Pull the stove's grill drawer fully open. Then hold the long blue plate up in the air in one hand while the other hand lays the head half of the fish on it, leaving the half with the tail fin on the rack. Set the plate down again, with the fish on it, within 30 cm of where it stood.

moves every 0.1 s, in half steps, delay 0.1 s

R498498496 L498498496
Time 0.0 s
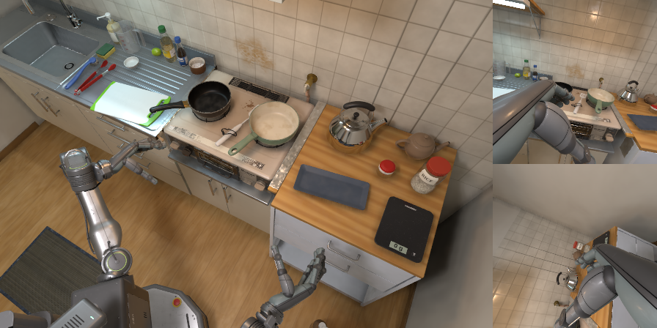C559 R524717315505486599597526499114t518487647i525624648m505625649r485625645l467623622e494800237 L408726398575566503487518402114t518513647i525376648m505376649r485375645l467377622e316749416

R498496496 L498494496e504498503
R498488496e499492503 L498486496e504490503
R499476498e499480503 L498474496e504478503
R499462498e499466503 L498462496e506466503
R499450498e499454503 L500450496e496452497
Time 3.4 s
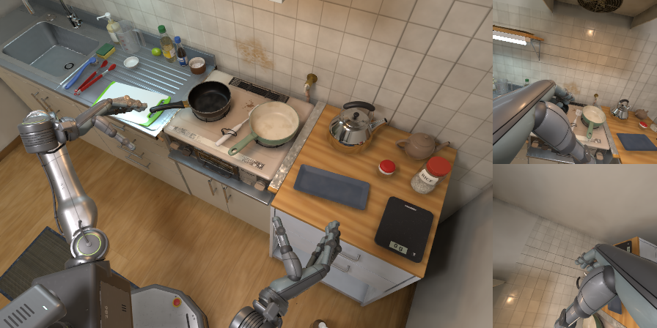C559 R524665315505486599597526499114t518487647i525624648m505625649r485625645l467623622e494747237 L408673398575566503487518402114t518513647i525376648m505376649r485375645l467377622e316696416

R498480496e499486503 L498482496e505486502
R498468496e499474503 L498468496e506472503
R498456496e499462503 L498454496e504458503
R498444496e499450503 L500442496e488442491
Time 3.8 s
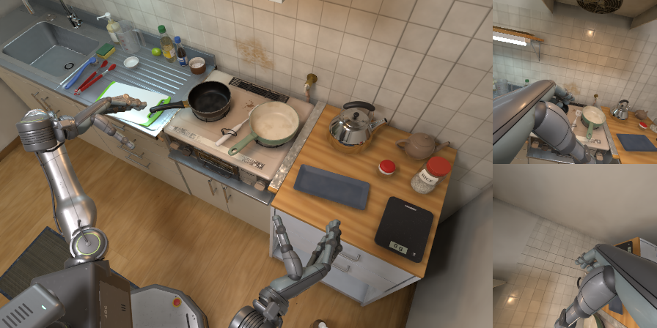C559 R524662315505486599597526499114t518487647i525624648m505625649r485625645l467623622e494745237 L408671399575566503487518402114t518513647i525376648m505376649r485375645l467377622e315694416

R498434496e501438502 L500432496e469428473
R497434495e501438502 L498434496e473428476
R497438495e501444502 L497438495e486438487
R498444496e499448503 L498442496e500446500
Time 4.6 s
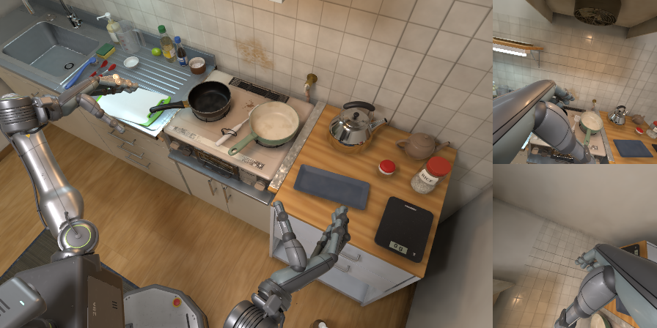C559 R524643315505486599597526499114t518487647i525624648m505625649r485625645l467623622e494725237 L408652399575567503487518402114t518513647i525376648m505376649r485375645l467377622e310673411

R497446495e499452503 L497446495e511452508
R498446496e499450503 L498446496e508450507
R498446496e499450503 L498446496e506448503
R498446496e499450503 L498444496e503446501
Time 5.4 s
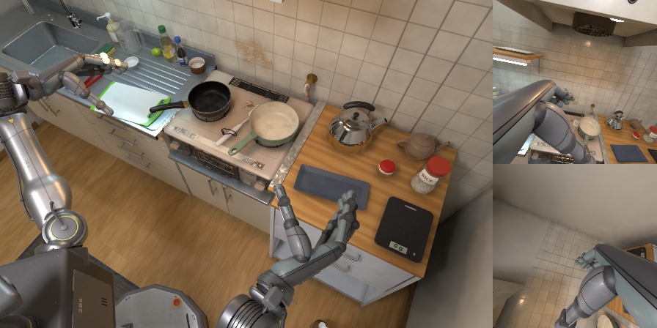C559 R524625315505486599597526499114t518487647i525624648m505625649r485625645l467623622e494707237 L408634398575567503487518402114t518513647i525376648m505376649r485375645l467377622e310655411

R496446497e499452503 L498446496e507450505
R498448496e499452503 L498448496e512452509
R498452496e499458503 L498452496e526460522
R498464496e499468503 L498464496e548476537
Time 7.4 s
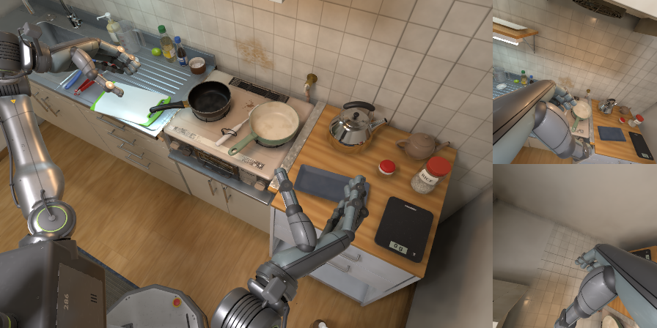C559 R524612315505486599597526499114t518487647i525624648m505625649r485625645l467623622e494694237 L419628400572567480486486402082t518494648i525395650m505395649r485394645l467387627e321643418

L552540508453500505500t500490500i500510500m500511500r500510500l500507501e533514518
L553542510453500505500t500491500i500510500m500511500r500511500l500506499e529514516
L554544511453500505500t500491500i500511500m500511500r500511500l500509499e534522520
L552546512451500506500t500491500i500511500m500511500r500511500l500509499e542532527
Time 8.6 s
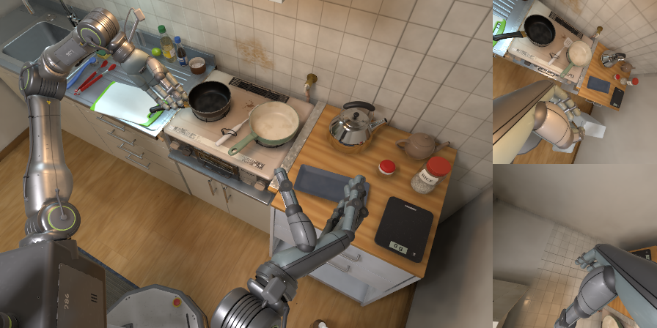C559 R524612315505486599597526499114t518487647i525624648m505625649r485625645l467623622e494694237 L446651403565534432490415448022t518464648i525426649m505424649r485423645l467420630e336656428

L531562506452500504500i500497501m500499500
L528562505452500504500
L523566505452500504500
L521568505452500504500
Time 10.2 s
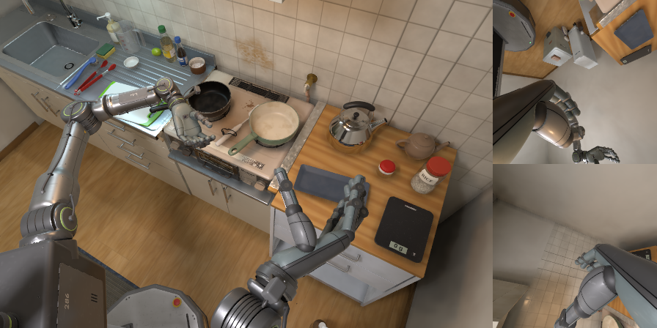C559 R524612315505486599597526499114t518487647i525624648m505625649r485625645l467623622e494694237 L458696407565453440496419559023t518465648i525424649m505423649r485423645l467421630e338706433

L481576494453498501500
L480576493452498499500
L478574494452498499500
L478574494452498499500
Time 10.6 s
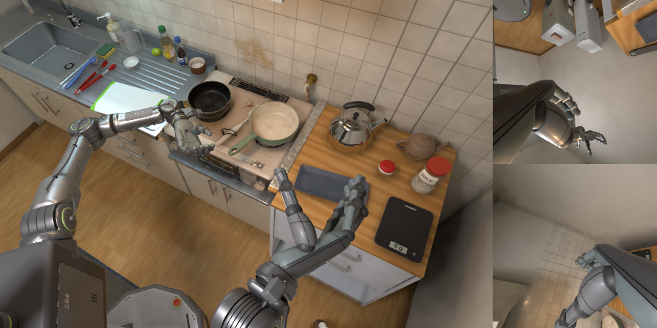C559 R524612315505486599597526499114t518487647i525624648m505625649r485625645l467623622e494694237 L456709408566439457496439579023t518465648i525424649m505423649r485423645l467421630e335724428

L477574495451498502500
L476576493451498502500
L476574493453496501500
L476574493452496499500
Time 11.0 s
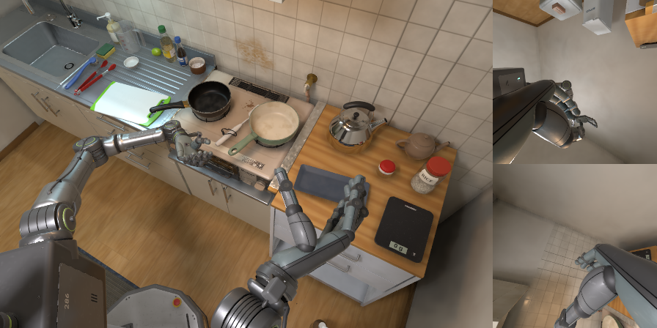C559 R524612315505486599597526499114t518487647i525624648m505625649r485625645l467623622e494694237 L452722408567429477495465594023t518465648i525424649m505423649r485423645l467421630e332742420

L475574496452496499500
L475574496452498499500
L476574497452498499500
L476574497452496499500
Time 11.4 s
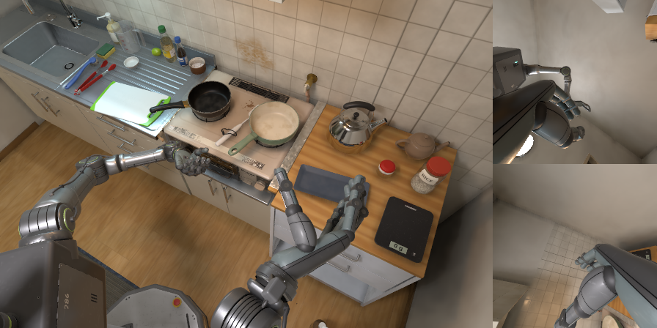C559 R524612315505486599597526499114t518487647i525624648m505625649r485625645l467623622e494694237 L448736409567426503493497600023t518465648i525424649m505423649r485423645l467421630e329762405

L475574500452496499500
L475574500452496499500
L476574502452498499500
L480574504452498499500
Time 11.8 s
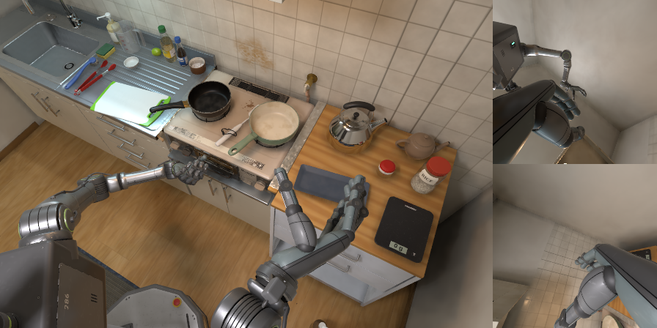C559 R524612315505486599597526499114t518487647i525624648m505625649r485625645l467623622e494694237 L444748410567429522491522597023t518465648i525424649m505423649r485423645l467421630e327771395

L480574504451496497500
L481574506451496497500
L481574506451496497500
L480574509452496499500
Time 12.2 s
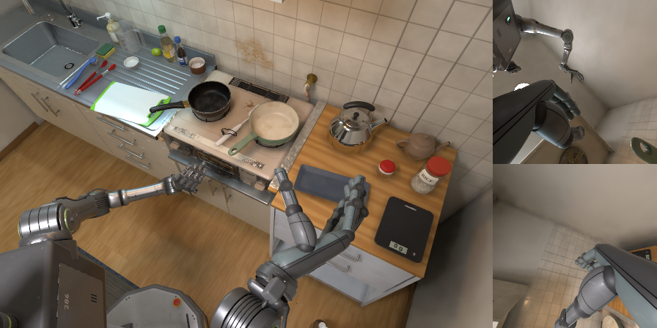C559 R524612315505486599597526499114t518487647i525624648m505625649r485625645l467623622e494694237 L441761412566438543490549586023t518465648i525424649m505423649r485423645l467421630e327780382

L481574511452496499500
L481574511452498499500
L483576511451496497500
L483576511451496497500
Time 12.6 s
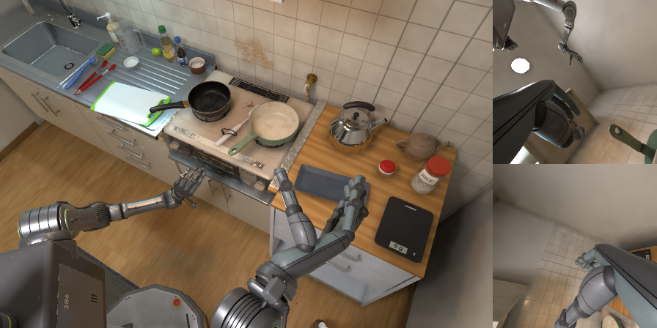C559 R524612315505486599597526499114t518487647i525624648m505625649r485625645l467623622e494694237 L438775415565453560489572569023t518465648i525424649m505423649r485423645l467421630e327786371

L484576513451496497500
L484574516451496497500
L484576516451496497500
L485576515451496497500
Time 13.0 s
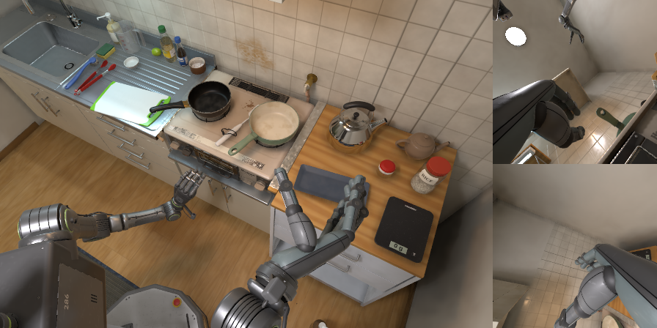C559 R524612315505486599597526499114t518487647i525624648m505625649r485625645l467623622e494694237 L435789418563472572489589545023t518465648i525424649m505423649r485423645l467421630e328790362

L486576517451496497500
L486576517451496497500
L486574519451496497500
L485574518453498498500
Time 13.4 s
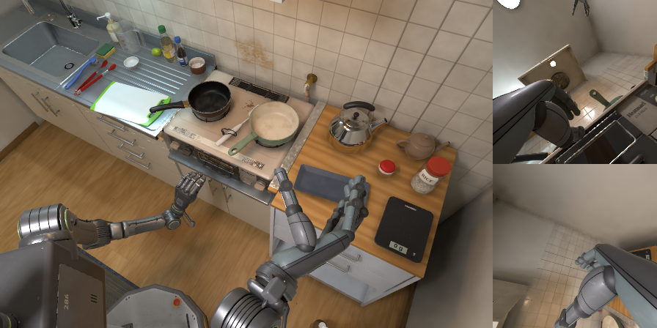C559 R524612315505486599597526499114t518487647i525624648m505625649r485625645l467623622e494694237 L433804422561493579490598517023t518465648i525424649m505423649r485423645l467421630e329792355

L486566517458498498500
L489554513465498499500
L493538508474498498500
L496522505
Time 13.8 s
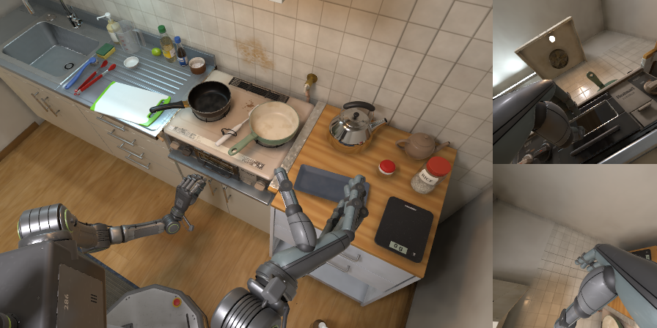C559 R524612315505486599597526499114t518487647i525624648m505625649r485625645l467623622e494694237 L430817425561512579491599491023t518465648i525424649m505423649r485423645l467421630e329793352

hold
hold
hold
hold
hold
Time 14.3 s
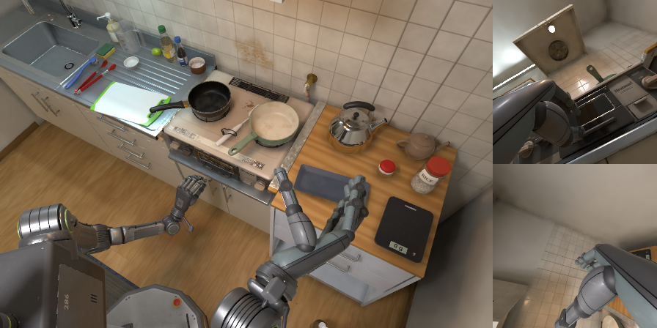C559 R524612315505486599597526499114t518487647i525624648m505625649r485625645l467623622e494694237 L430820426560517578492599485023t518465648i525424649m505423649r485423645l467421630e330793351

hold
L498494496
hold
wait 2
L501500511
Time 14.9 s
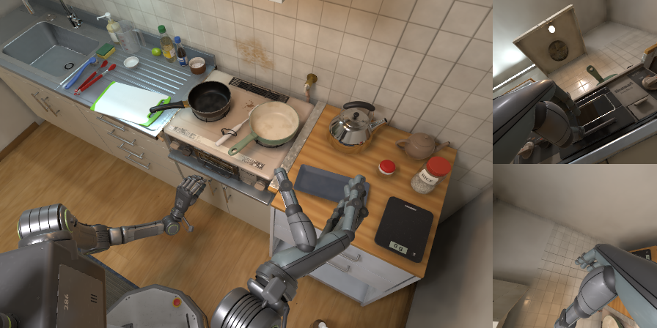C559 R524612315505486599597526499114t518487647i525624648m505625649r485625645l467623622e494694237 L430819426560517578492599485023t518465648i525424649m505423649r485423645l467421630e329793351

L506502524
L516506546
L522510561
L526512568
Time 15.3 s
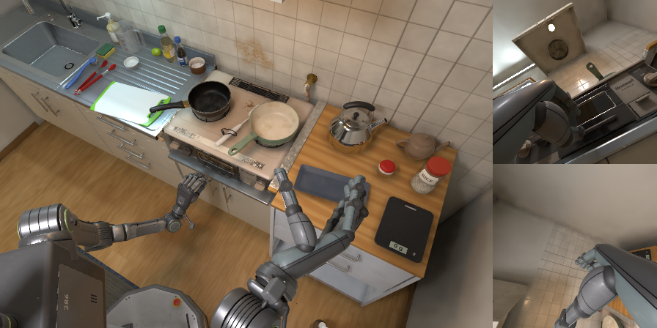C559 R524612315505486599597526499114t518487647i525624648m505625649r485625645l467623622e494694237 L431821431560517578492599485023t518465648i525424649m505423649r485423645l467421630e331793354

L524512569
L522510556
L520506544
L515502531
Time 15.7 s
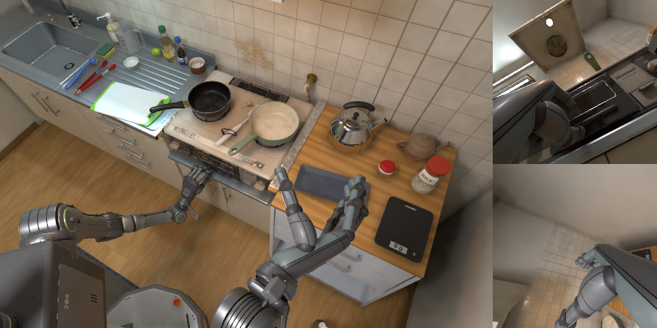C559 R524612315505486599597526499114t518487647i525624648m505625649r485625645l467623622e494694237 L436823442561517578492599485023t518465648i525424649m505423649r485423645l467421630e340792363

L513500523t500498500i500502500m500501500r500502500l500502500
L509500516t500496500i500504500m500504500r500504500l500504500
L506500511t500493498i500503499m500501500
L503498505t500499500i500501500r500501500l500501500
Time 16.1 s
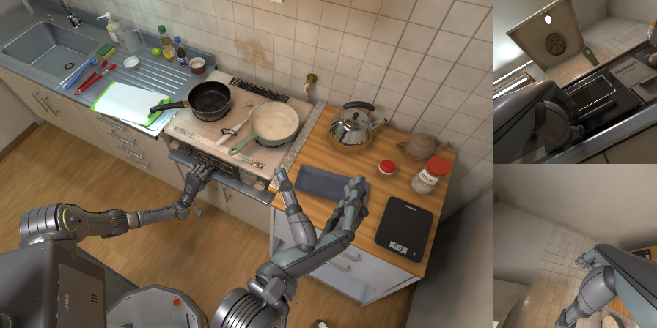C559 R524612315505486599597526499114t518487647i525624648m505625649r485625645l467623622e494694237 L438824446560517578492599485018t518462648i525426649m505426649r485426645l467423630e345791366

Lm500499501r500501500l500501500
Lt500493498i500504499m500501500
Lt501485495i500508498m500502500r500504500l500504500
Lt502478492i500511496m500504499l500504500
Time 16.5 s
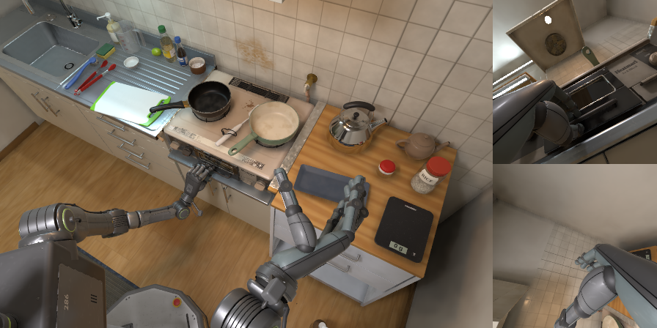C559 R524612315505486599597526499114t518487647i525624648m505625649r485625645l467623622e494694237 L438824447560517578492599485011t518457647i525429648m505428648r485428645l467425630e346791367

Lt502478491i499510496m500505498
L502494499500500500500t502481492m500503499
L498494496t502481493i499509497m500502500r500500501l500501500
L493494488l500501500
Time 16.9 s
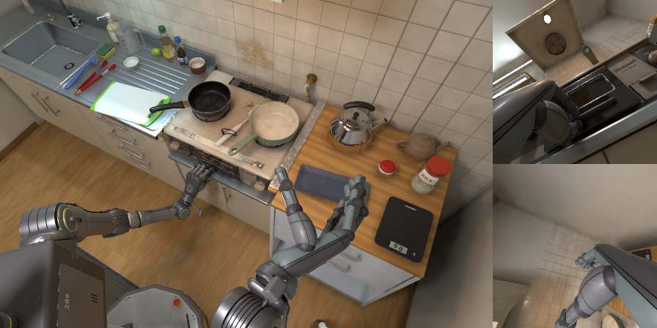C559 R524612315505486599597526499114t518487647i525624648m505625649r485625645l467623622e494694237 L438824447560517578491598485002t519452645i524433647m505432646r485432644l467429630e346791367

L486494474t502480492i500510497m500502500r500501501l500502500
L473492451t502483493i500510497
L461492430t502480492i500512496m500503499
L449494407
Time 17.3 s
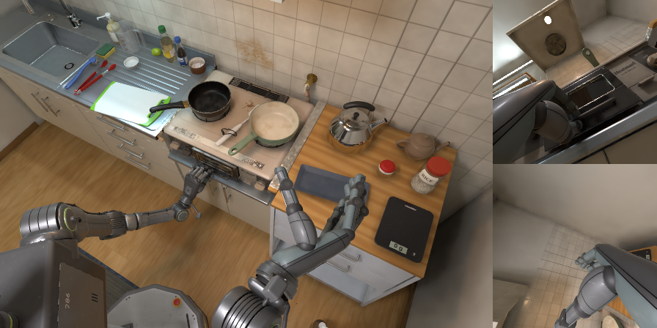C559 R524612315505486599597526499114t518487647i525624648m505625649r485625645l467623622e494694237 L436824443560518578491598485002t518452646i525432648m505432647r485432645l467430630e344791365

L441494393t502478491i499513495m500505498r500502499l500502500
R497498495 L435494383r500503499
L433494379t503478491r500504498
L433494379
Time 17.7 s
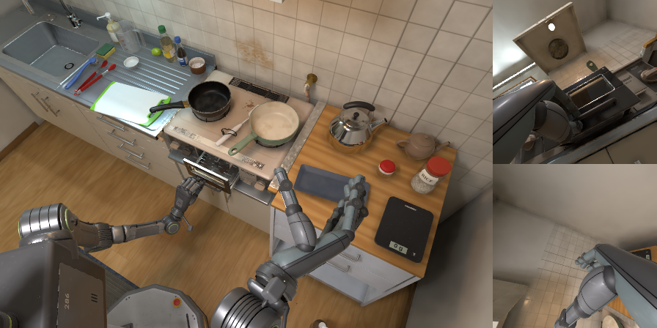C559 R524612315505486599597526499114t518487647i525624648m505625649r485625645l467623622e494694237 L427824426560518578491598485002t518453646i524433648m504433647r485433645l467432630e331793353

L433494379
L434494381
L434496381
L434496381
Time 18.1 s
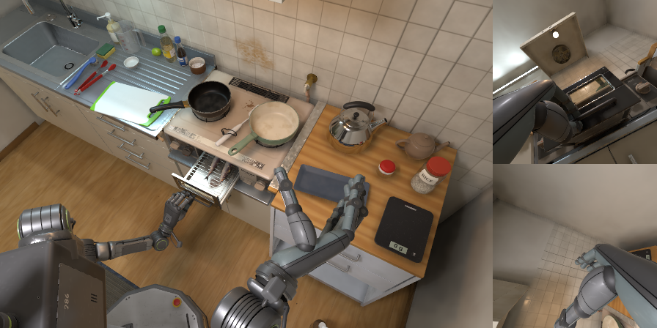C559 R524612315505486599597526499114t518487647i525624648m505625649r485625645l467623622e494694237 L416824407560518578491598485002t518453646i524433648m504433647r485434644l467432630e319793336

L436494384
L443494397
L453494414
L464494435t503477490i500512496r500502500
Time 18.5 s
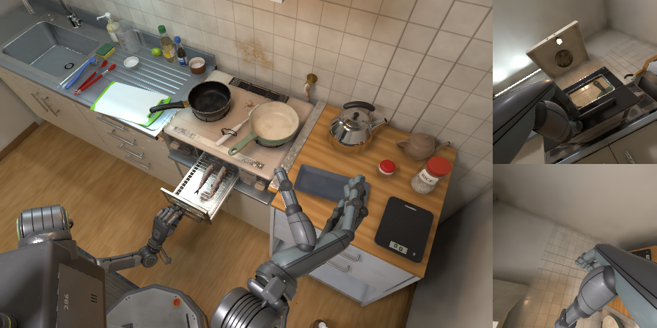C559 R524612315505486599597526499114t518487647i525624648m505625649r485625645l467623622e494694237 L406824389560518578491598485002t518453646i524433648m504434647r485434644l467432630e311790319

L473496451
L479496461
L484496467
L489494476
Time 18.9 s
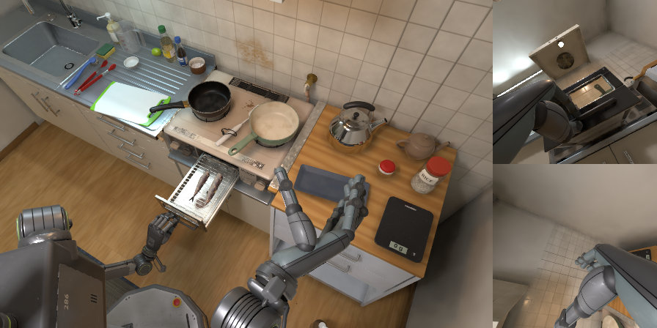C559 R524612315505486599597526499114t518487647i525624648m505625649r485625645l467623622e494694238 L402824382560517578491598485002t518453646i525433648m504434647r485434645l467432630e308788311

hold
hold
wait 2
Lt502488496i500506498m500502499r500501499
Lt500499500i500501500m500501500r500501500
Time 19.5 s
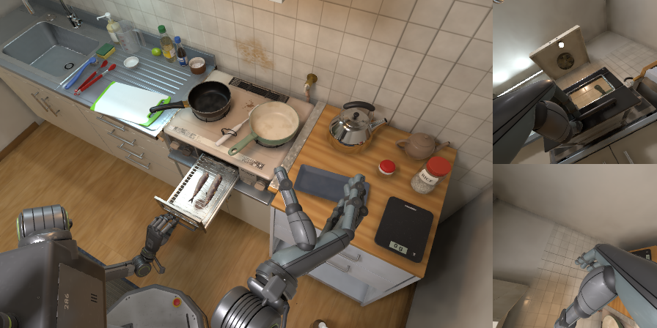C559 R524612315505486599597526499114t518487647i525624648m505625649r485625645l467623622e494694238 L401824381560517578491598485002t518453647i525433649m504433647r485434645l467432630e308788310

L494496489t500501500i500499500m500499500r500499500l500499500
hold
Lt501499499i500499500m500499500r500499500l500498500
Li500499500m500499500r500499500l500498500
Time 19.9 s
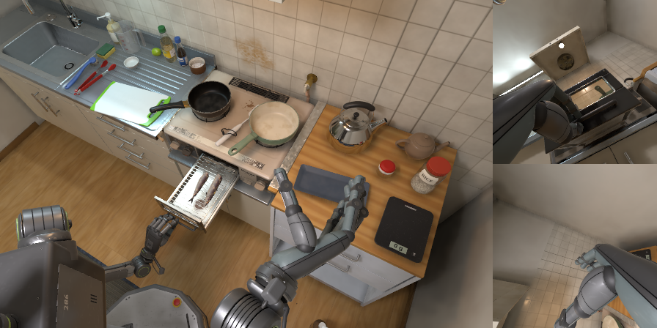C559 R524612315505486599597526499114t518487647i525624648m505625649r485625645l467623622e494694237 L401824380560517578491599485007t517457647i525432649m504432648r484432646l467432630e307787309

L499500498t500501499i500497499m500497499r500497500l500497500
Lm500497499r500496499l500497500
L499498498t500502500i500498500m500498500r500498500
Lt500503501m500499501r500497500l500496500
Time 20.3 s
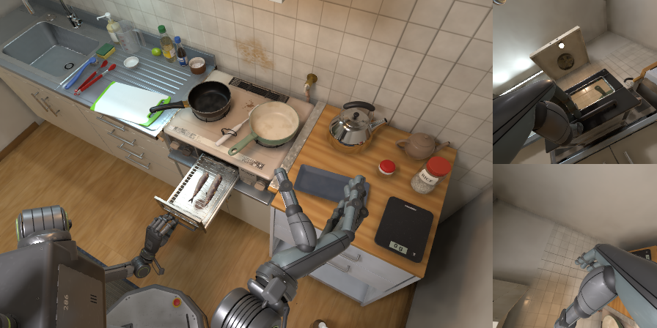C559 R524612315505486599597526499114t518487647i525624648m505625649r485625645l467623622e494694238 L401824380560517578491599485010t518457646i525429648m504429647r484429645l467429630e307787309

R498506496t500503501i500497501m500497500r500497500l500498501 L492494498t500503501i500499501r501497500l500496500
R500522496504498503500t500507501i500493501m500493500r500493500l500495503 L477490495500498500500t500503501m501499501
R504548495506498506500t500510501i500490501m500490500r500490500l500493504 L456478490500496500500r500499499
R508576493508496510500t500510500i500490500m500489500r500490500l500493503 L434462488502494499500i500499500
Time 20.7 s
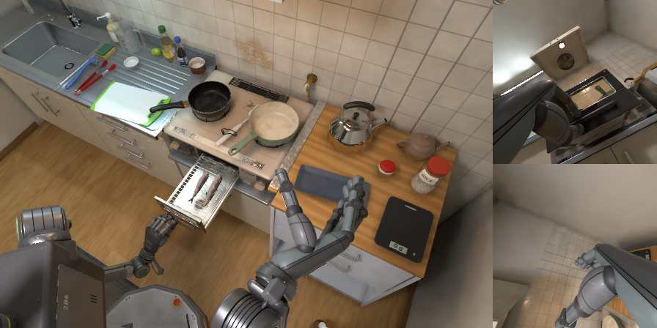C559 R524613315505485599597526499112t518491648i525620650m505621649r485622645l467621624e494696237 L400823379560517578491598485015t518460647i525428649m504428648r485426645l467424630e306787308

R512602493509494513500t500510500i500491499m500490500r500490500l501493503 L431436490505494497500t500502500i500498500m500498500r500499500l500498500
R514620492511494517500t500510500i500491500m500490500r500490500l500494503 L439406497508494493500
R514630492512494518500t500511500i500490500m500490500r500489500l500494502 L455382502l500499500
R514634492513496523500t500511500i500490500m500489500r500489500l500492501 L467370507504498498500
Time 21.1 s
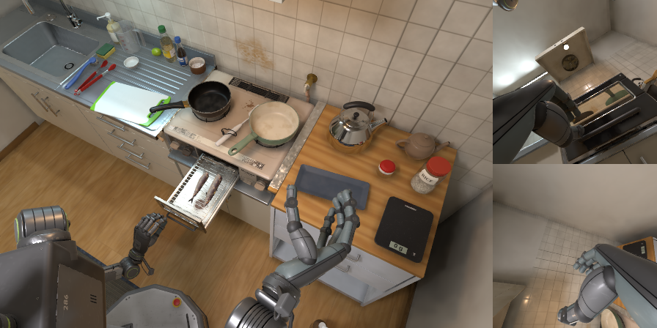C559 R526631314503480598594534504082t518506648i525605649m505606649r485606645l467609629e490717236 L388811378557514581493599487019t517462648i525426649m505426648r485425645l467422630e294779301

R514634492513496523500t500510500i500490500m500489500r500489500l500491500 L482364510502502504500
R512632493512496525500t500509500i500490500m500489500r500490500l500490500 L504366516504510507500
R513634495513496527500t500509500i500489500m500489500r500490500l500490500 L532376521509518511500
R513634495513498527500t500509500i500495500m500495500r500495500l500495500 L557396525514528513500
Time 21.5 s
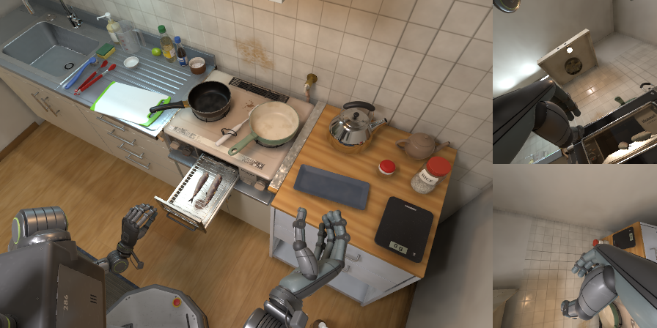C559 R529651313504474596589545508059t518517648i525594650m505594649r485594645l467598630e484733234 L386792380558515580491599487019t517463648i525426649m505425648r485425645l467422630e286772298

R513634495511498528500t500503500i500495500m500495500r500495500l500496500 L574418528519534517500
R513634495512500530500t500503500i500497500l500496500 L581438526520536519500
R511632496510500531500m500499500r500497500 L578454526521534522500
R511634494510502531500t500511498i500494499m500497499 L572464522524534523500
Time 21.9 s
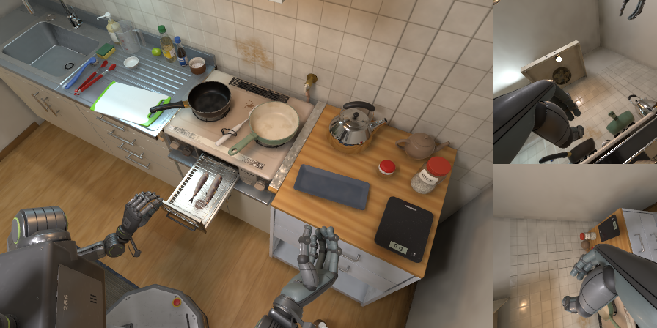C559 R532674312508467594580558513044t518524648i525586650m505586649r485587645l467590630e474751233 L397776384570515570480598498019t517463648i525426649m505425648r485425645l467422630e280771315

R512632493510504531500t500502500i500499500m500499500 L566470521526532522500
R511634491511504533500 L563472520527532524500
R512632493510504531500 L561472519527530524500
R511632491508504532500i500501500 L558472518529528523500
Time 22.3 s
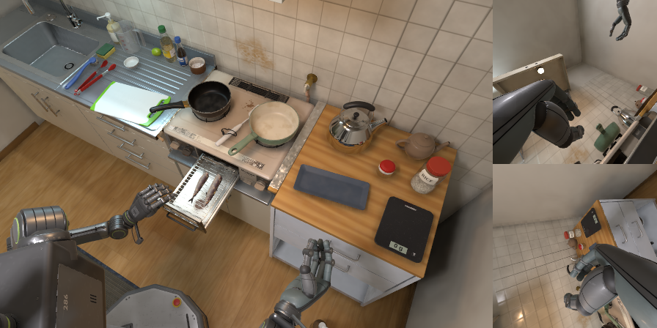C559 R534700312517463591567573517039t518528648i525584649m505584649r485585645l467588630e459767231 L411771388581517556467593519019t517463648i525426649m505425648r485425645l467422630e278768347

R511630491507506533500 L557474517530528522500
R511630491507506533500 L557472517530526522500
R512630493506508531500 L560472517533524523500
R512632493506508531500 L564470517533524523500
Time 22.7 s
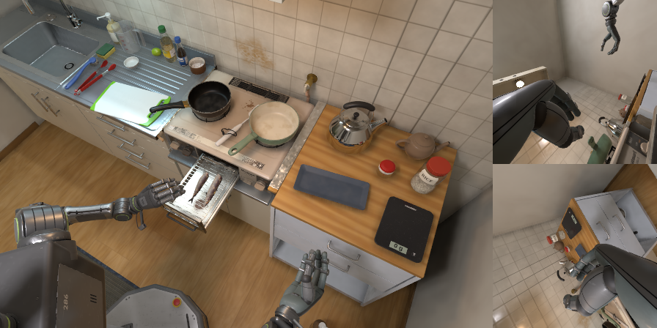C559 R537719311526463589554582518040t518527648i525584649m505585649r485585645l467588630e451774231 L420767391586519547461584538019t517463648i525426649m505425648r485425645l467422630e281763365

R511630494503508530500 L573466517537522521500
R510630492503508530500 L583462518537520521500
R511630491503508530500 L596458520538516520500
R511630491500508530500 L608452525536510516500
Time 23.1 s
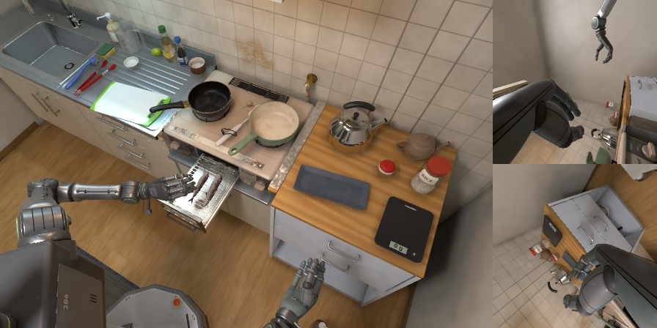C559 R540742310536466587540590519040t518527648i525584649m505585649r485585645l467588630e442780230 L433762394589522539457568559019t517463648i525426649m505425648r485425645l467422630e290755388

R512628493500508530500 L616450528533504514500
R512628493498508529500 L620448528529500511500
R512624493497508527500 L620446528524498510500
R510620492496508525500 L620446528520496507500
